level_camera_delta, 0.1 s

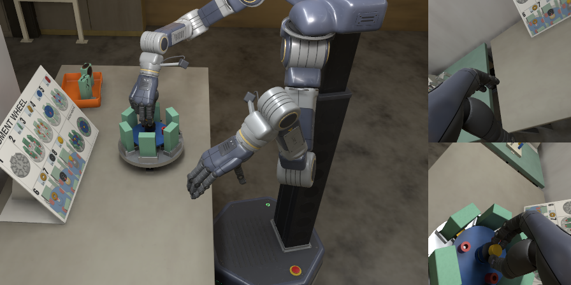R -175 840 1108, -3 100 2, -21 2 -98, 15, tips 16 32 124, 24 61 125, 7 61 125, -10 43 56, -22 42 51. L 33 713 704, 0 100 0, 98 0 22, 96, tips 15 12 123, 21 -106 124, 4 -106 125, -13 -107 122, -28 -104 102. Base. Camera 987, 2 64 77, 100 -4 0

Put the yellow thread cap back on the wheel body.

R500505499500500500486t501512497i499494498m500494498r500500500l501499501 L500500500 B500500500
